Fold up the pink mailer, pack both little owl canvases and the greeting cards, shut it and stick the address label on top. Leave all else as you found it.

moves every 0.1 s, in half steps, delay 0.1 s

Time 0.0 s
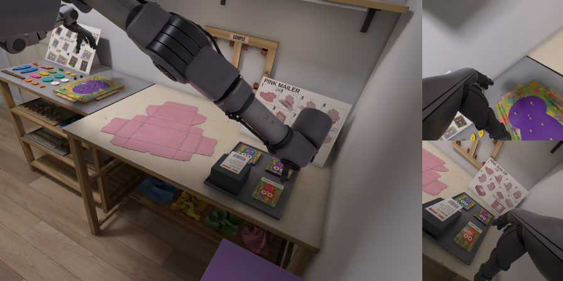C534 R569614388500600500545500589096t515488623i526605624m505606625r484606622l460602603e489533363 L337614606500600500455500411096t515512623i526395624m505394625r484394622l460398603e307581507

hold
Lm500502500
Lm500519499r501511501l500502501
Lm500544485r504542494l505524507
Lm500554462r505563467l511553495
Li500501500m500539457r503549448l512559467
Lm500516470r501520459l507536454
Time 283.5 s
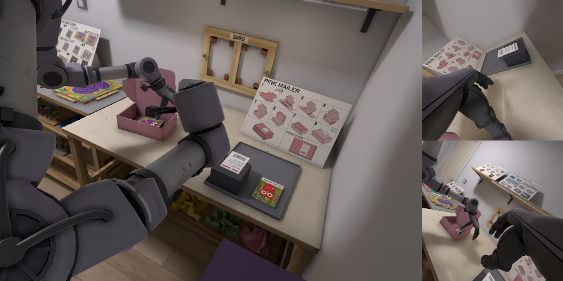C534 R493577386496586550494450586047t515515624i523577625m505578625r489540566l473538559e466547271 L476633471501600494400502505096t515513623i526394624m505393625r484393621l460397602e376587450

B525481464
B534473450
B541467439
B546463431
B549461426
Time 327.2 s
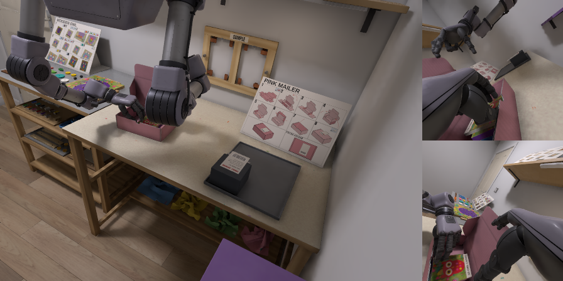C534 R461606498470591530451458577096t532497625i526611622m505610625r489539569l473538560e480574388 L432651494552585493416553511020t515471624i522435626m505436625r489460566l473462559e364583441

Rt556575473i504532478m500533488r498540552l498515535
Rt524588456i503528477m500533484r492592534l489556540 Lt501502500
Rt491570460m500522486r491596500l484580514
Rt479539477m500510491r494561478
Rt485514492m500508492
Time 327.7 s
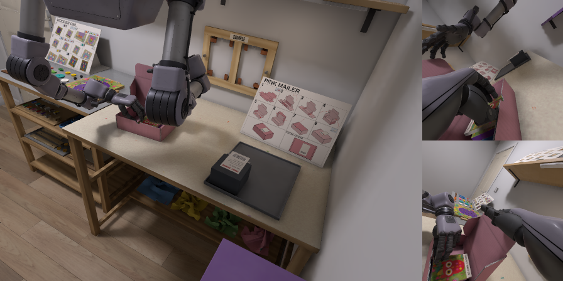C534 R461606498470591530451458577030t563600576i530640602m505649606r480642601l457616592e480574388 L432651494552585493416553511021t515471624i522435626m505436625r489460566l473462559e364583441

Rt490506498r499505495l498508493 Lt501501500
R500502504t494503499r500502498l499505494
R498508516
R496516532
R497524544i500503496
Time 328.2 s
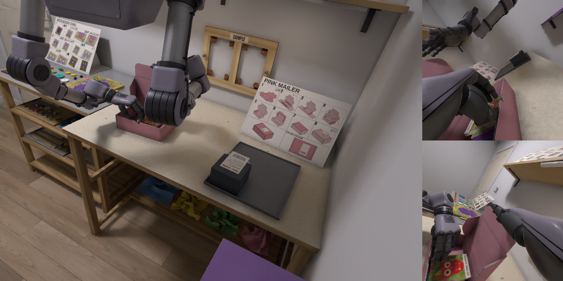C534 R460608501470591530451458577028t555604575i530640601m505653602r480645597l456622585e478576392 L432651494552585493416553511021t515471624i522435626m505436625r489460566l473462559e364583441

R498526546
R499522542
R497520526
R495522505502500498500i500503496
R495524489504498499500i500504495
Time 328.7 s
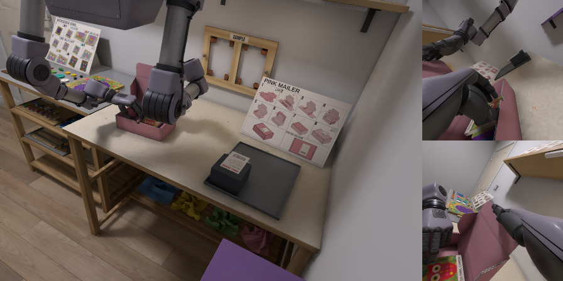C534 R460614509470590530451458576028t555604575i530641600m505653602r480645597l456622585e475580400 L432651494552585493416553511021t515471624i522435626m505436625r489460566l473462559e364583441

R492520481508498497500i500503495
R491518477511496495500
R491520477511496493500i500501497m500498503
R493524479511496491500i500497502m500497504 Lt500500501
R492530481513496492500i500497501
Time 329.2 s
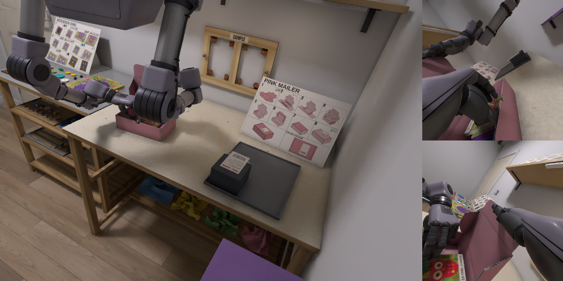C534 R458617505471587540448451569032t555604575i530644596m505657597r480645597l456622585e470577395 L433651494552585493416553511021t515472624i522435626m505436625r489460566l473462559e364583441

R492540481513494490500i500500498r500499501
R496548487514494488500i500498499m500494507
R497554492514494486500i500498501m500494508r500497504
R498562498514496486500i500500501m500490512r501495507 Lt500499499
R500560504516496486500i500501501m500489513r501494507
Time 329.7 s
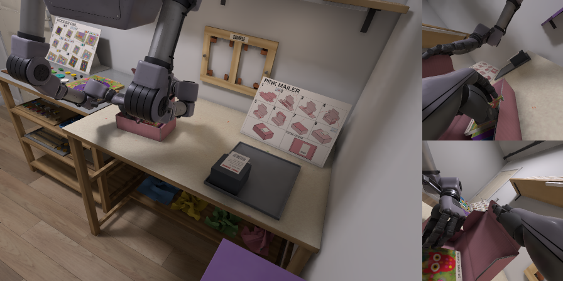C534 R458625503476580555441443557031t555604575i530643595m505657598r480646596l456622585e466575394 L432651494552585493416553511021t515471625i522435626m505436625r489460566l473462559e364583441

R501546510518496486500i500500502m500491510
R503542508518494488500m500493508
R505538509518496488500r500502499
R504534513516498488500m500494506r500502498 Lt500501500
R504528513511498489500
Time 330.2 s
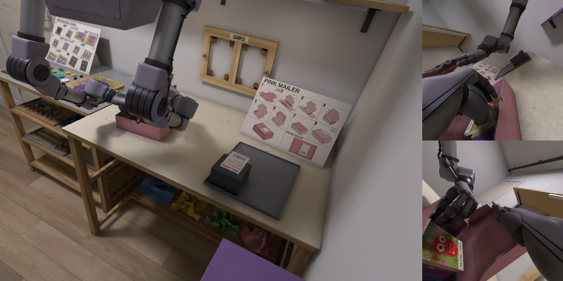C534 R459634506481570569434439543029t555604575i530643597m505654602r480645598l456622585e466578399 L432651494552585493416553511020t515471624i522435626m505436625r489460566l473462559e364583441

R505514511507498491500
R501484506503500494500
R502454502m500494507r500502496 L498492500
R506434499 L498474502500498498500
R523430491m500497504r500503496 L496452503
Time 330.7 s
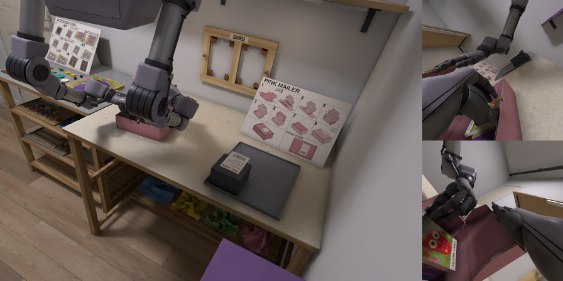C534 R460628508482568571431440540027t555604575i530643597m505649607r480642601l456622585e465577398 L432648494553585493416553510021t515471624i522435626m505436625r489460566l473462559e363582440

R557440477m500499501r500499500 L490432503500496496500
R589462465m500501498r500503496 L480420501499494492500
R604486459m500504496 L472416497500490488500
R600510458m500505494 L464416496500488486500
R588536459m500504496 L463416493500488484500
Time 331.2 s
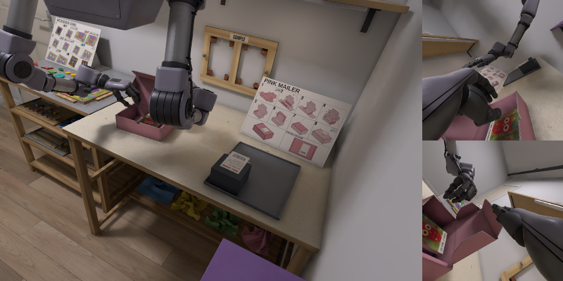C534 R483621498482568571431440540029t555604575i530643597m505652604r480642601l456622585e488574387 L426626494560580498420560504021t515471624i522435626m505436625r489460566l473462559e353576433

R565544466 L462422495498490484500
R533530482 L468434496498490486500
R509510495m500501499r500499500 L478452497499492490500
Rm500501498r500503496 L488476499
hold
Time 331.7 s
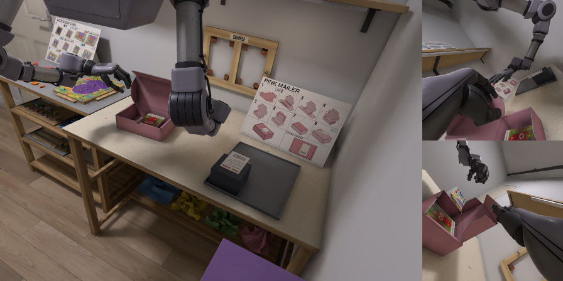C534 R489626495482568571431440540030t555604575i530643597m505654602r480640603l456622585e494573386 L420613493567574501426567499021t515471624i522435626m505436625r489460566l473462559e342569428

Rm500501498
Rm500501498
Rt502499500i500499501
Rt516486508i499492508m500499500r500499500l500500501
Rt523459526i498481518m500485511r504464518l503488510
Rt506430542i497473521m500473516r508417506l512445518
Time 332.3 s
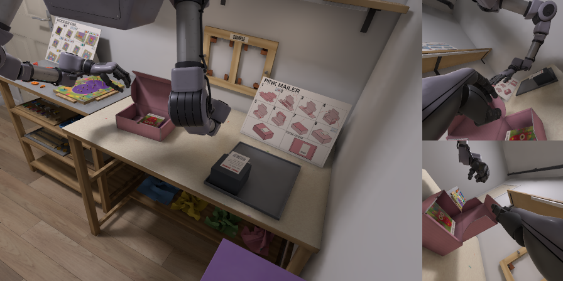C534 R489626495483568571431440541033t565596579i530638602m505649607r481639604l456622586e494573386 L420613493567574501426567499021t515471624i522435626m505436625r489460566l473462559e342569428

Rt465413542i497473518m500462516r508409469l517420490
Rt445425524i498482510m500474508r504443446l513436465
Rt454458507i499490505m500484503l505473460
Rt478478497
Rt488491497r500499496
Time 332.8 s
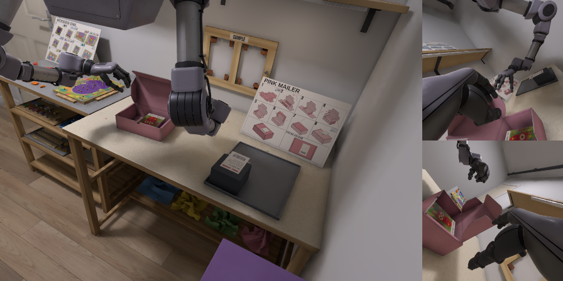C534 R489626495483568571431440541096t523495625i526606624m505608625r489540568l473538564e494573386 L420613493567574501426567499021t515471624i522435626m505436625r489460566l473462559e342569428

R500502500498498502500t494502500i500497501m500497500l500500498 L502496502t500503500i500497500m500496500
R496506498493492505500t496509501i499494501m500494500r500500499 L507488509t500506500i501494500m500493500
R493512495491484509500t499512501i499491501m500491500l500500499 L512478520500498498500t500509500i501491500m500490500
R491516493486478512500t499511500i499491500m500489500 L517468528500496498500t500510500i501490500m500490500
R489520489482476514500t500511500i499491500m500489500 L520462533500496498500t500510500i501491500m500491500
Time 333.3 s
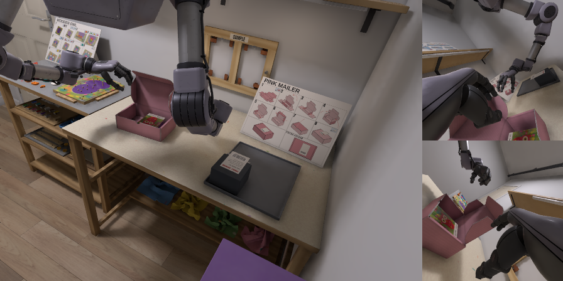C534 R488628494474570566431439538083t515500625i525597626m505599625r489540566l473538560e498574389 L422610496568574502426568498037t515479624i523427626m505427625r489460566l473462559e342570430

R487522488480474516500t500511500i499491500m500489500 L524458537
R485524490478472517500t500511500i499490500m500490500 L523456539500498496500
R485524490480470516500t500511500i499489500m500490500 L521458539500496496500
R485524490480470516500t500510500i499489500m500489500 L524456537500496496500
R483526492478472517500t500509500i499489500m500489500 L524458537500496498500
